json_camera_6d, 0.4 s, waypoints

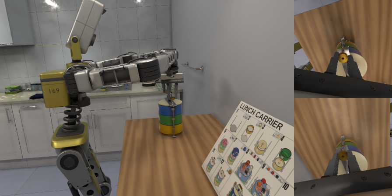R 131 -7 1071, 6 97 24, -100 6 2, 24. L 117 -44 1219, 6 97 23, 91 4 -42, 24. Base. Camera 481, -6 -97 -24
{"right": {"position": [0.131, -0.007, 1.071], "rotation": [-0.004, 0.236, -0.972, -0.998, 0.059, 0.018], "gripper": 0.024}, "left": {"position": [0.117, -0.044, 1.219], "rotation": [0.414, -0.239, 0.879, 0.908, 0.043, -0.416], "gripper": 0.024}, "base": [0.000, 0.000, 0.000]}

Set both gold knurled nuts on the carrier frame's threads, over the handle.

{"right": {"position": [0.133, -0.004, 1.071], "rotation": [-0.002, 0.236, -0.972, -0.998, 0.060, 0.017], "gripper": 0.015}, "left": {"position": [0.118, -0.041, 1.222], "rotation": [0.414, -0.239, 0.879, 0.908, 0.043, -0.416], "gripper": 0.014}, "base": [0.000, 0.000, 0.000]}
